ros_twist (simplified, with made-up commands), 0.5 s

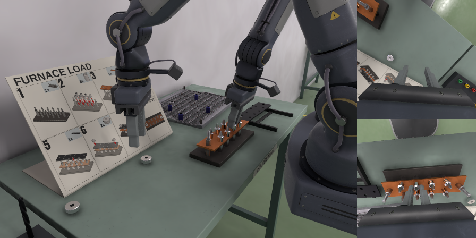R 356 -41 74, 21 -2 -98, 8 100 0, 16. L 459 292 146, 0 0 -100, -40 92 0, 44. Base. Camera 100 716 418, 47 -79 -39, -86 -51 -1

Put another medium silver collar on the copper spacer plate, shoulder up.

right_twist: {linear: {x: 0.001, y: 0.000, z: -0.004}, angular: {x: 0.00, y: 0.00, z: 0.00}}
right_gripper: {position: 0.031}
left_twist: {linear: {x: 0.000, y: 0.000, z: 0.000}, angular: {x: 0.00, y: 0.00, z: 0.00}}
left_gripper: {position: 0.044}
cmd_vel: {linear: {x: 0.000, y: 0.000}, angular: {z: 0.000}}
